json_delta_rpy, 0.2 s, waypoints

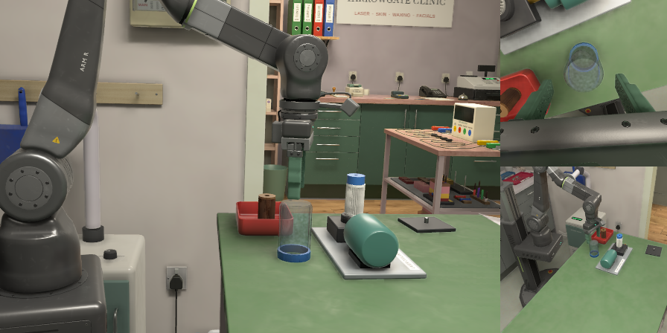R 499 -110 131, 1 0 -100, -44 -90 0, 80. Camera 136 -1023 352, 29 94 -19, 96 -28 3

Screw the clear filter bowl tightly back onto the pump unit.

{"arm": {"position": {"x": -0.2, "y": -0.1, "z": -1.6}}}
